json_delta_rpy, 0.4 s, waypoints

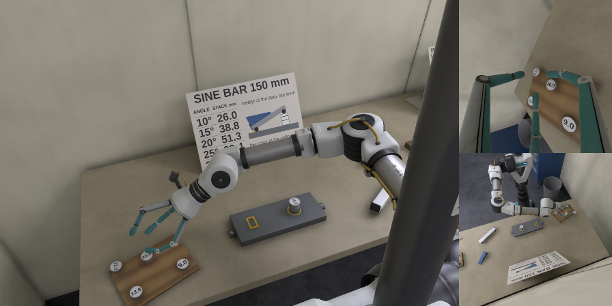R 524 296 102, 9 79 -61, -7 -60 -79, 56, tips 0 -34 200, 30 17 200, -30 17 200. Camera -129 224 853, 75 -22 -62, -32 -95 -6

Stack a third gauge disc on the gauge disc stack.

{"arm": {"position": {"x": -0.4, "y": 99.8, "z": -37.7}, "rotation": {"roll": 2.3, "pitch": -0.6, "yaw": 6.6}, "thumb": {"thumb_x": 0.0, "thumb_y": 0.2, "thumb_z": 0.0}, "index": {"index_x": -0.3, "index_y": 0.6, "index_z": -0.1}, "middle": {"middle_x": -0.1, "middle_y": 0.1, "middle_z": -0.1}}}
